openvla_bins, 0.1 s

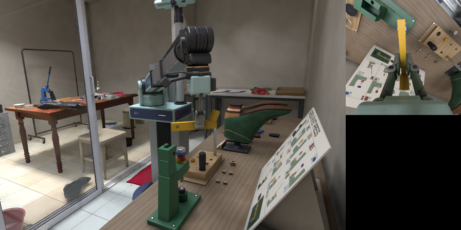R 74 22 646, 3 98 21, -13 -20 97, 12. Base. Camera 420, -3 -98 -22

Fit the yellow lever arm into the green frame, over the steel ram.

123 126 126 128 114 124 1 128 128 128
